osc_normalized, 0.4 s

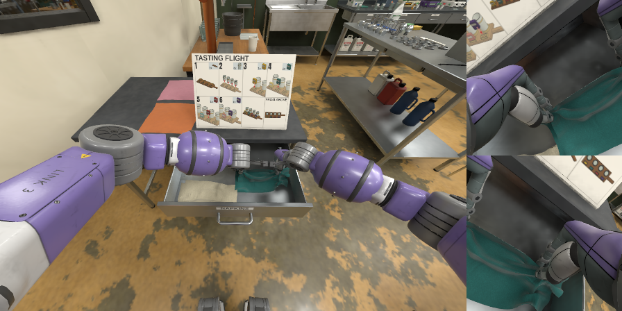R 541 -188 778, -5 0 -100, 100 -1 -5, 0, tips 15 34 125, 21 48 125, 4 48 126, -13 47 122. L 542 -31 779, -5 0 -100, -100 0 5, 0, tips 15 -34 125, 22 -48 125, 3 -48 126, -13 -47 122. Base. Head 0 50. Camera 156 0 1330, 64 0 -77, 0 -100 0

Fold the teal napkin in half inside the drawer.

[0.104, 0.000, -0.084, 0.002, 0.047, 0.001, 1.00, 0.000, 0.000, 0.000, 0.000, 0.000, 0.000, 0.000, 0.000, 0.000, 0.000, 0.000, 0.000, 0.100, -0.003, -0.085, -0.009, 0.052, -0.001, 1.00, 0.000, 0.000, 0.000, 0.000, 0.000, 0.000, 0.000, 0.000, 0.000, 0.000, 0.000, 0.000, 0.000, 0.000, 0.000, 0.000, 0.000]
